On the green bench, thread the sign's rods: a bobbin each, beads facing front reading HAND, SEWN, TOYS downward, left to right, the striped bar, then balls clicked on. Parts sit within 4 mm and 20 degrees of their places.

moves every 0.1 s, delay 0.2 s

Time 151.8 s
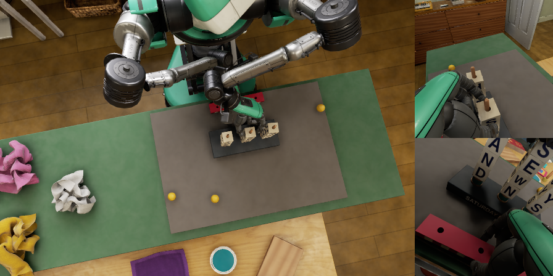C582 R524766319516599503522500402019t515522624i516567625m507545562r490543556l478542551e446675307 L531729286508586449401500486026t516482624i515425625m507456565r490458557l478459552e574663339

L501487517m500501505
L503481522r500501504l500500503
L509474523500504500500r500500502l500500502
L516468520500509500500r500500501
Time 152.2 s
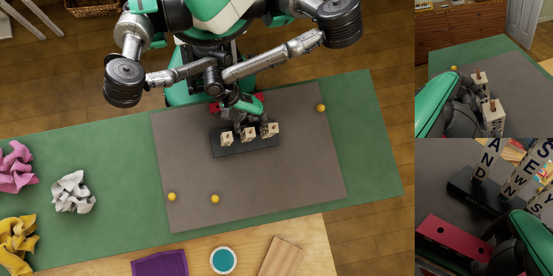C582 R524766319516599503522500402019t515522624i516567625m507545562r490543556l478542551e446675307 L531727289508586449401500486038t516489624i515417625m507456572r490459564l479461558e575662341

L524467514500513500500t499500500
R500498501 L528470509500516500500
R500492500 L532478506501518500500
R500483499t503512498i501488497 L536484505500519499500e551516538
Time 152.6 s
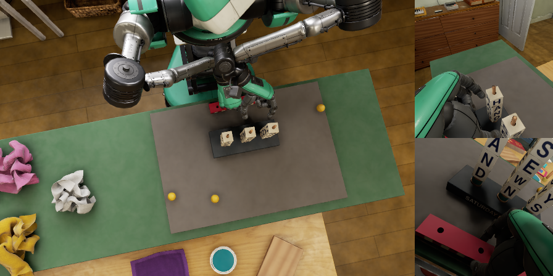C582 R524766319517599503522500402019t515522624i516567625m507545562r490543556l478542551e446675307 L537715297502585448400500496038t516490624i515417625m507456574r490460566l478461559e586658351

R500472495 L538492505500519499500e552527537
R498462491 L539498506500518499500e552540535
R497454484 L539504505501518500500e549551534
R496449479t499512497 L539507504500518500500e543557538
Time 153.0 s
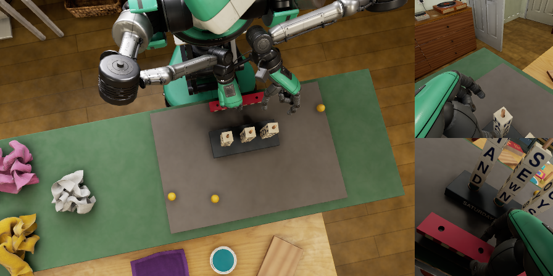C582 R524760319516599503522500402019t517522624i515567625m507545562r490543556l478542551e443672309 L550708299489586450403500523038t515490624i515417625m507456574r490460566l478461559e607665365

R496446475500501500500 L539506504500518499500
R496447475 L540505506500518499500
R496448476500501500500e478494513 L540502505500518499500
R496450477e484494512 L539500505500517499500
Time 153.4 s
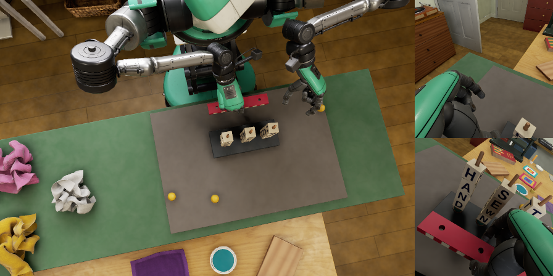C582 R523743312516599503521500402019t517522624i515567625m507545562r490543556l478542551e430667315 L564710301477586454410500544038t515490624i515417625m507456574r490460566l478461559e624686381

R496456479e489496509 L536498505500513499500
R497464483e493497506 L532496505500509500500
R498474487 L525496503
R499482491 L517496502500502500500
